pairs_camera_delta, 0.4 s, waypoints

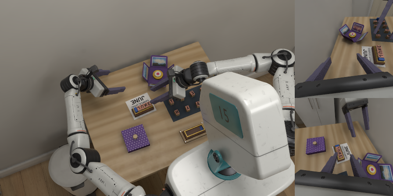R 28 -12 1329, -63 34 70, 2 -89 45, 50. L -146 -77 1389, 55 -9 83, 65 68 -35, 102. Base. Camera 1283, -1 -44 -90

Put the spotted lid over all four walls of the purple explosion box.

R: position x=-36 y=+81 z=-42 rotation rx=+0.0 ry=-3.4 rz=-2.8 grip=-4 | L: position x=+0 y=+0 z=+0 rotation rx=+0.0 ry=+0.2 rz=-0.5 | base forward=+0 left=+0 turn_left=+0.0
